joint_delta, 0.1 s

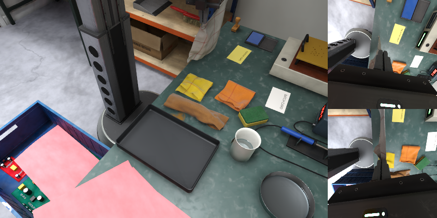R joints 77 -5 -105 110 -68 -22 98, 326 73 285, 0 23 -97, 97 22 5, 2. L joints 87 41 -121 136 -72 -25 92, 328 295 286, 0 7 -100, 100 -1 0, 2. Torso joints 945. Base. Camera 637 -634 741, -35 51 -79, 83 56 0

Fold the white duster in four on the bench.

R491487488514503481481498 L485506488520500471514498
